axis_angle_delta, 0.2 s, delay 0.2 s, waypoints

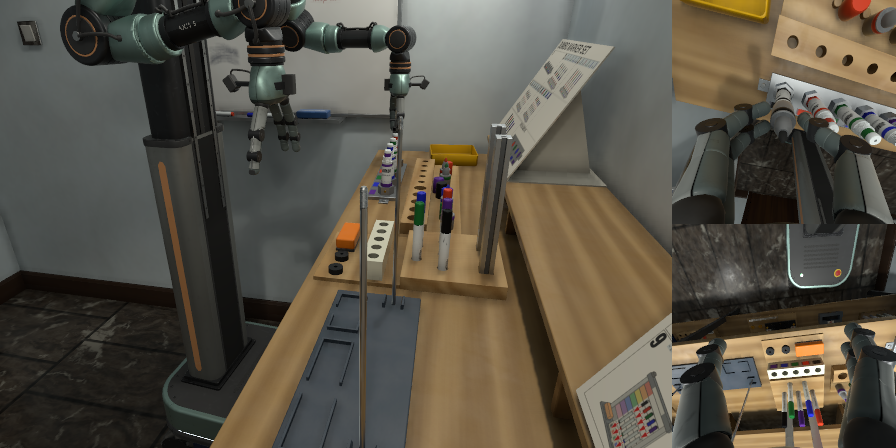R 243 -241 998, 0 0 -100, 0 100 0, 126, tips 0 -75 146, 12 74 147, -12 74 147. L 352 355 928, 0 -1 -100, 30 -95 1, 30, tips 0 24 146, 12 -23 147, -12 -23 146. Base. Camera 582 -932 1201, -29 87 -41, 95 31 -2

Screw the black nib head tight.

right position: 0.1 0.0 0.0
left position: 0.1 0.1 0.0; rotation: 0.00 0.01 1.00 43.7; gripper: 3.1; thumb: 0.0 0.0 0.0; index: 0.0 -0.1 0.0; middle: 0.0 -0.1 0.0
base: 0.0 0.0 0.0
